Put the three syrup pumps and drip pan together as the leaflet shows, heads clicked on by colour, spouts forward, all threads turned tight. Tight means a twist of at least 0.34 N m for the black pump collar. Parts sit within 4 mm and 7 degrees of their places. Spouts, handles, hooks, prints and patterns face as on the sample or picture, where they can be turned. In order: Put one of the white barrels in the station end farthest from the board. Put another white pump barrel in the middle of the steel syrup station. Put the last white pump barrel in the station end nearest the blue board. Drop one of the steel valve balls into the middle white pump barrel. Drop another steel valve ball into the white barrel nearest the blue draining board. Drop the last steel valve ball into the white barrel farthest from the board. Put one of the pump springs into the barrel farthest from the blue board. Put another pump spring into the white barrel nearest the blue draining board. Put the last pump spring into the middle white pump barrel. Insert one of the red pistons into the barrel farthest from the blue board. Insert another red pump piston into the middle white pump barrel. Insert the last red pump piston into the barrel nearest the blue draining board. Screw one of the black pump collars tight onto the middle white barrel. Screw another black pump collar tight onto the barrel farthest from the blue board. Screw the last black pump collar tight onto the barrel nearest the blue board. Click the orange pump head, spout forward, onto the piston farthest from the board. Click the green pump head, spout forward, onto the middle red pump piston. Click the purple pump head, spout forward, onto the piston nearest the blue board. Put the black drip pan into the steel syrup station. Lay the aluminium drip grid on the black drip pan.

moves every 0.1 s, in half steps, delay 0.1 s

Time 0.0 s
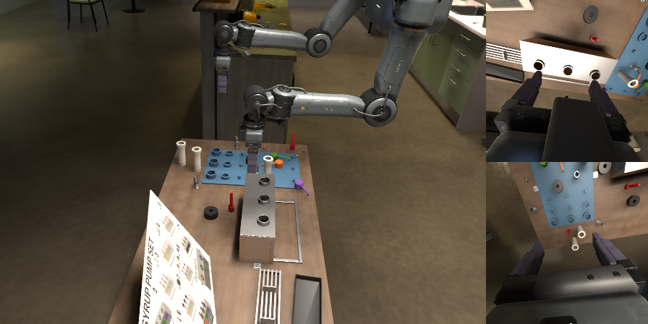C532 R485650632500600500494500400094e574606646 L514672527500600500505500600094e604621529

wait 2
L497498493499500502500
L493494484496500502500
L491490473493498503500
L487486464490498505500
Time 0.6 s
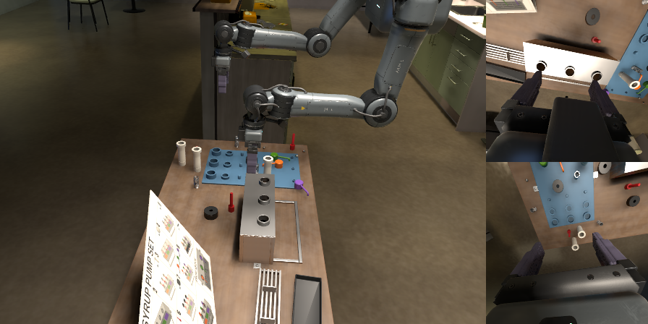C532 R485650632500600500494500400094e574606646 L513671524499600498505502600094e604621528

L484482457488498509500
L480476448485498509500
L477470439485498509500
L475462430483498513500
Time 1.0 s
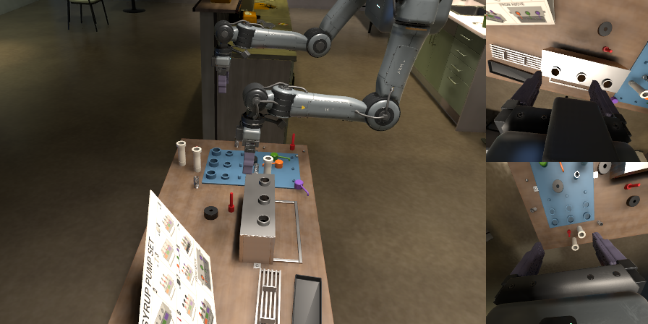C532 R485650632500600500494500400094e574606646 L508666512492599486503514599094e603620518

L472456427479498515500
L470450423477498514500e494486440
L467442419476498516500e493482439
L469434417475500518500
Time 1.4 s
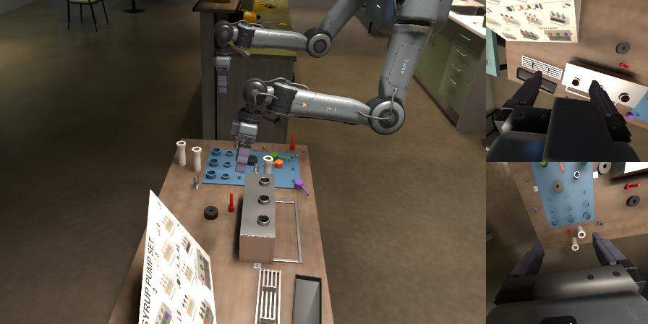C532 R485650632500600500494500400094e574607646 L503656497483594472499528596094e602618508

L469426417474502519500
L469420420473502521500
L470412423473502521500
L472406427473504521500
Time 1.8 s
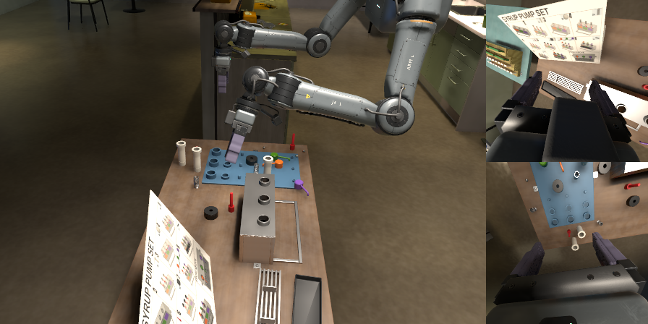C532 R485650632500600500494500400094e574607646 L496639479469583454495547588094e601611492

L474402432471506520500
L478400440471506520500e493436423
L480396445471508520500e494430426
L484394450472510518500e497424428
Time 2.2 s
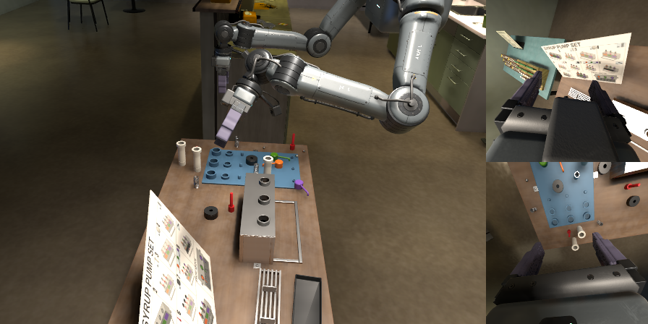C532 R485650632500600500494500400094e574607646 L490614463453563438489565575094e600594470

L487396459473510517500e500418434
L491396464474510515500e501410437
L496400472476512513500e502406443
L500404477475512510500e504404448
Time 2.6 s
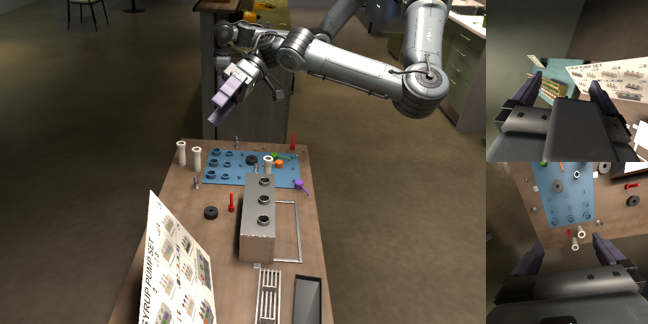C532 R485650632500600500494500400094e574606646 L488594456442546432486576563094e600580459

L504408482476512509500e504402455
L508408484476510509500e508396465
L509408485478508510500e511394471
L510408487480508509500e510396480
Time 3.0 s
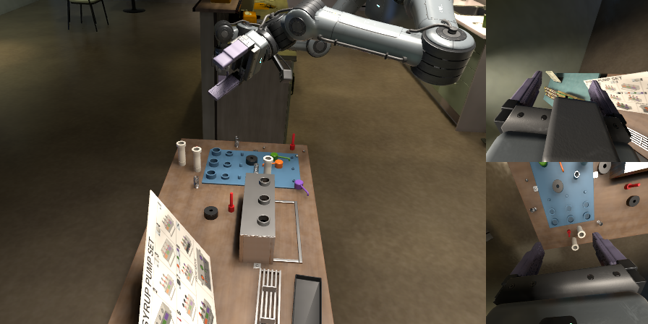C532 R485650632500600500494500400094e574606646 L489573452434528430485586549094e601557449

L513404487484506511500e510398487
L515404488484506511500
L516410489485504509500
L520414491488502509500e515412509
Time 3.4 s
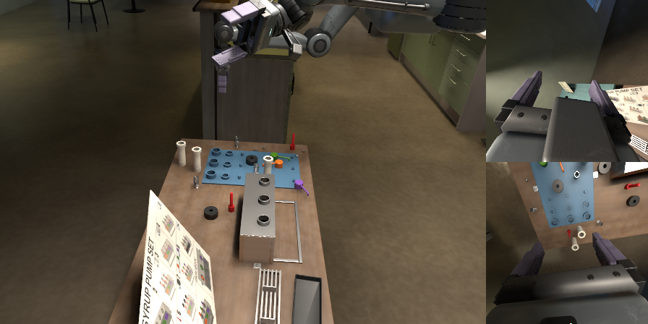C532 R485650632500600500494500400094e574606646 L493550449428512431480591537094e605528446

L523418493488502509500e519412511
L526424492487500506500e522416518
L528428493490498505500e520424521
L526432495490498508500e520428524
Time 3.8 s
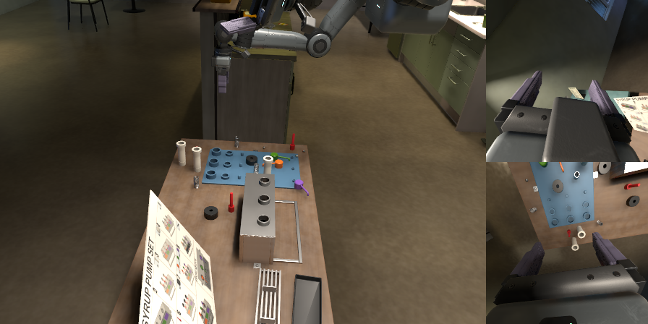C532 R485650632500600500494500400094e574606646 L498533448428501431475592528094e609508450

L526432495492498509500e522436525
L525428497494498510500e524440526
L524424499496498514500e524446526
L523422500500498519500e524452526
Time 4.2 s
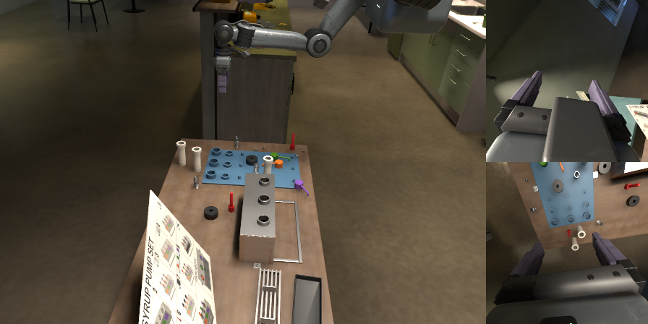C532 R485650632500600500494500400094e574606646 L504517447429492430466591523094e615495456

L522422502504500521500e527460526
L520426503504500521500e526466523
L518432504504500521500e522472521
L516444505503502518500e520480517
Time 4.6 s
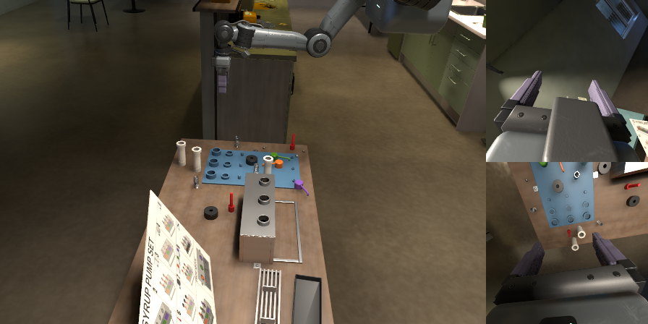C532 R485650632500600500494500400094e574607646 L508501448431482430452584526094e620487461

L512458503502502513500e518484513
L510470504502500508500e511488509
L506484501e504494505
L502494501501500503500e501498503
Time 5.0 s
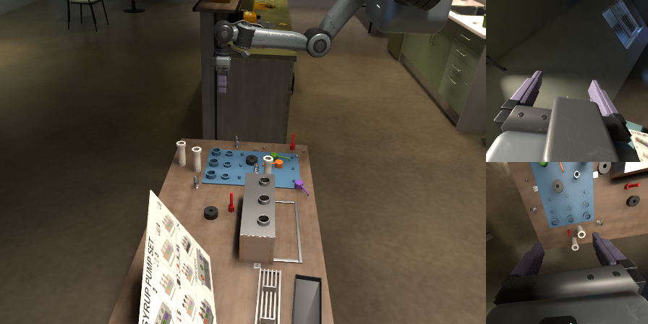C532 R485650632500600500494500400094e574606646 L511494449432479430447580528094e623484463

hold
hold
hold
R498498499
R492492498502498504500
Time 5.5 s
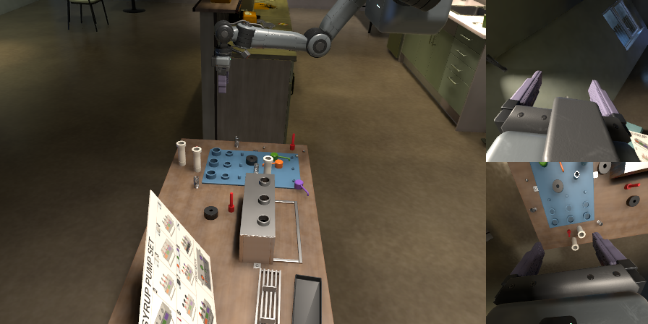C532 R485650632500600500494500400094e574607646 L511494449432478430446580528094e623484463

R481480493505494510500
R468466487508490517500
R457452478511484523500
R449438469513480529500
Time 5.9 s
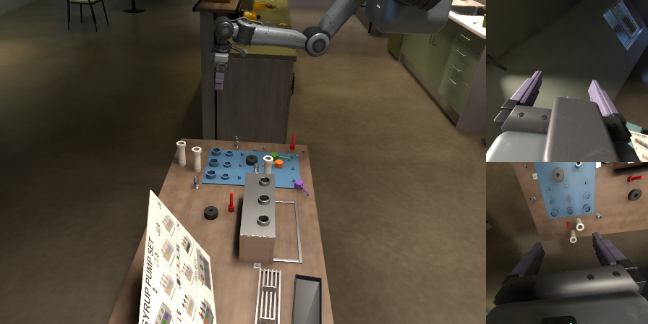C532 R480645630490599505500505400094e573606647 L511494449432478430446580528094e623484463

R446426455514476534500
R445418440515470540500
R452416429517466541500e472478523
R464418421517462541500e467472527
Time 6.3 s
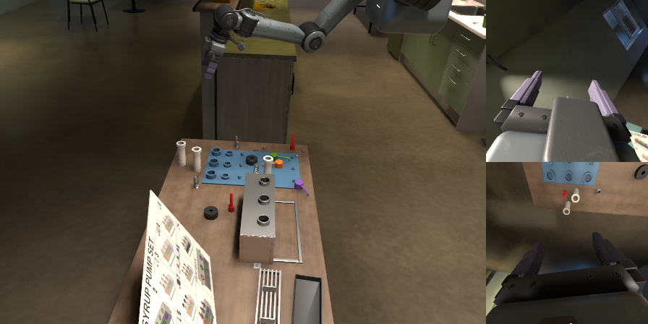C532 R467626616458590511520521404094e567601651 L511494449432478430446580528094e623484463

R476430420519458538500e466468533
R490454424523454531500e464462536
R502478440526454523500e460454539
R509502463527458514500e458446542
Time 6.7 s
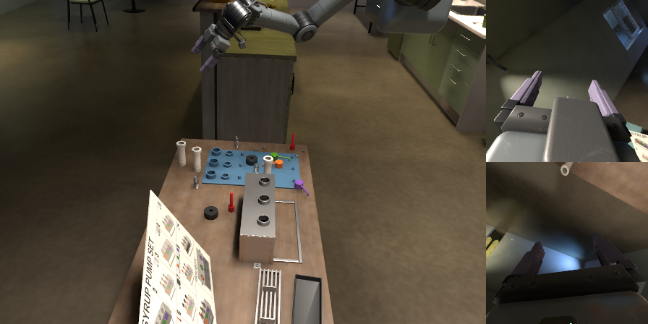C532 R464615601436576508539542418094e561595657 L511494449432478430446580528094e623484463

R514516478525462508500e457438539
R520518479520464503500e457432535
R530514469511466497500e461428525
R544510447500466493500e463424515
